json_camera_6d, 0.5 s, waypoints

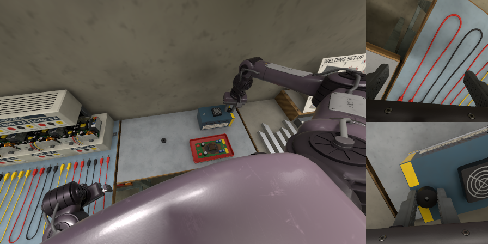R 274 -73 788, 0 53 85, -100 -7 4, 29. L -355 306 534, -18 49 85, -83 39 -40, 110. Base. Camera 747, 0 -53 -85
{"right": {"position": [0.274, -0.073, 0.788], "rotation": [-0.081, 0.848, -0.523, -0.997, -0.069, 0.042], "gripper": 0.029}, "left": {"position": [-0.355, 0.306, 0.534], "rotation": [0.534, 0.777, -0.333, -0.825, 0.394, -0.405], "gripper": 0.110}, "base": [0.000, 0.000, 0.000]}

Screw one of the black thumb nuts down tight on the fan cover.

{"right": {"position": [0.275, -0.073, 0.787], "rotation": [-0.615, 0.671, -0.415, -0.789, -0.522, 0.325], "gripper": 0.041}, "left": {"position": [-0.355, 0.306, 0.534], "rotation": [0.534, 0.777, -0.333, -0.825, 0.395, -0.403], "gripper": 0.110}, "base": [-0.001, 0.000, -0.001]}
